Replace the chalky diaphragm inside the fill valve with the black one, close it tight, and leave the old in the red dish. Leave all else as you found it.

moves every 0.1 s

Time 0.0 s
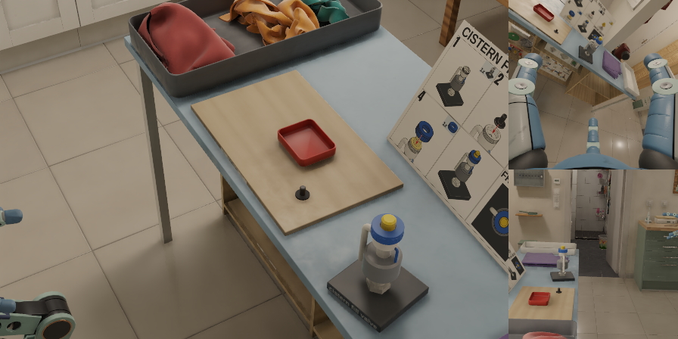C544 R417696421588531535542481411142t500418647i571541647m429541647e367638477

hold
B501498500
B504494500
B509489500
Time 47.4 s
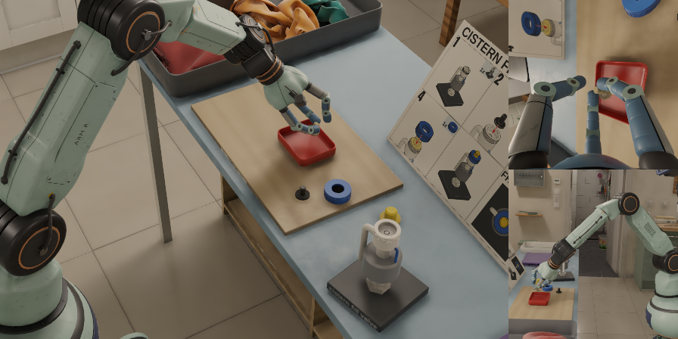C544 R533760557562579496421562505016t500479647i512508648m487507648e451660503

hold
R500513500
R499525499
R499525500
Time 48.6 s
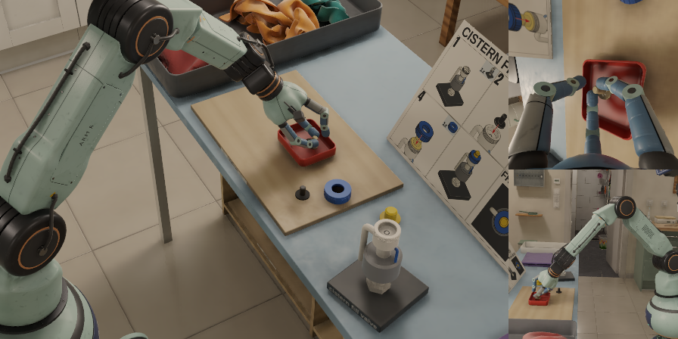C544 R533770557561579496421562505016t500479647i512507647m487506648e454664507

Rt500496500i503503500m497502500
R500499500t500494500i504504500m495503500
R500499500t500485500i517510499m483511499
R500496499t500488500
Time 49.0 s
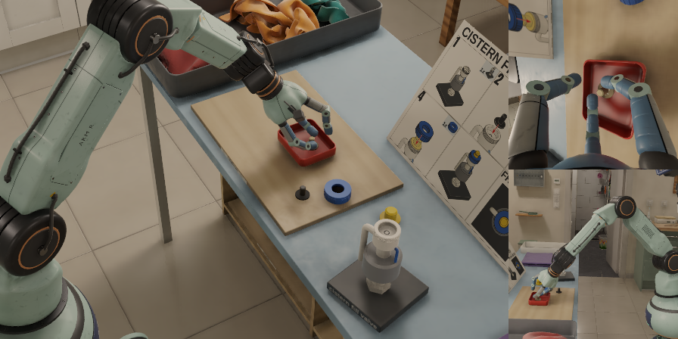C544 R533769557561579496421562505038t500469647i521513647m478512647e454664506

R499487498t500494500m489508499
R497479495i505502500
R489481481499502497500
R480489466499505493500
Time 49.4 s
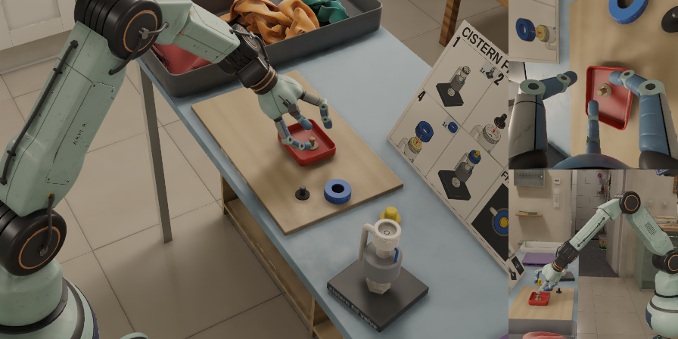C544 R530762551564577494424564507052t500466647i529517647m471517647e450659502

R475496459498507490500
R474499457498508489500
R474501456498508488500
R477503458497508488500
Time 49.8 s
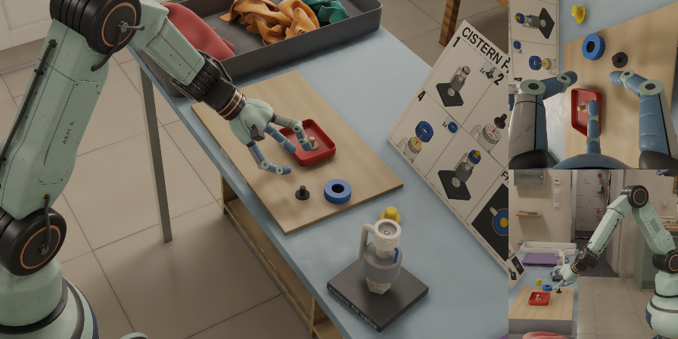C544 R519761532575565485437576513052t500466647i529517647m470517647e444652496

R487507467498506490500
R497511478499505493500
R501509488
R501503496499501499500
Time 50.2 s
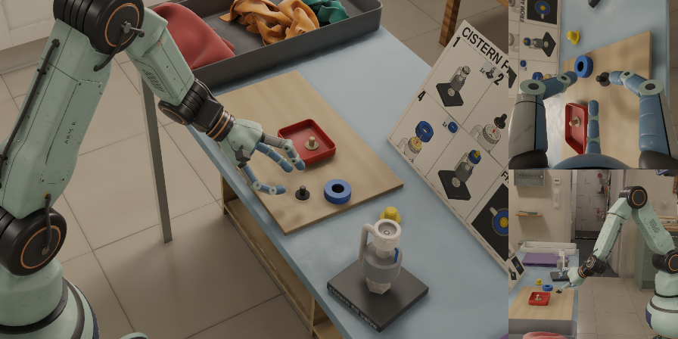C544 R517764524579558480444582515052t500466647i529517647m470517647e444653497

R500500500
hold
R502502500t500507500i494497500m505497500
R509509498t500513500i489494500m510494500
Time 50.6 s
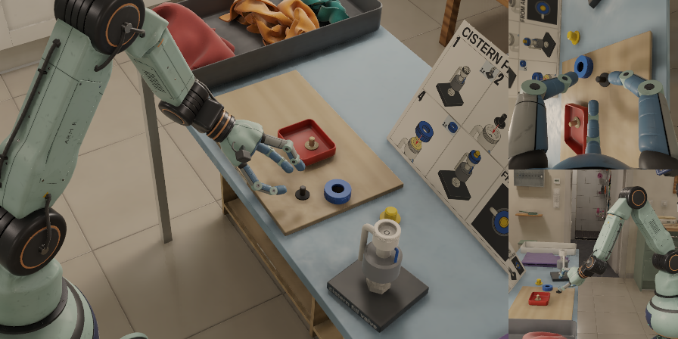C544 R518765524579558480444582515046t500470647i527516647m473516647e445653498

R516516497t500513500i489494500m510494500
R518517497t500506500i495497500m506496500
R515513497t500503500i496497500m505497500
R508507498t500504498i496497498m504498498
